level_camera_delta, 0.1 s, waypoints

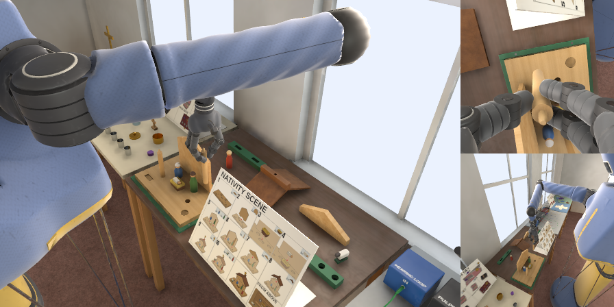R -91 783 1044, -3 100 0, -92 -2 -40, 6, tips 0 -15 176, 15 12 178, -15 16 178. Base. Camera 1048, 0 60 80, 100 1 0

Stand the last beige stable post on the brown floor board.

R460529506500500496494t500509496i500495498m500490496 B500500500
